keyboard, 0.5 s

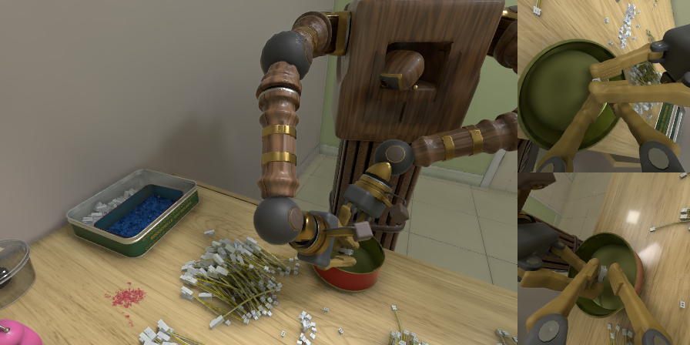R 167 391 366, 68 66 32, -30 65 -70, 15. L 155 400 394, -53 76 -38, -68 -65 -34, 6. Camera 1204, -1 50 87, 100 1 0

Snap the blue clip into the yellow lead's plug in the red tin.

R> d14 r6 s10 L> x6
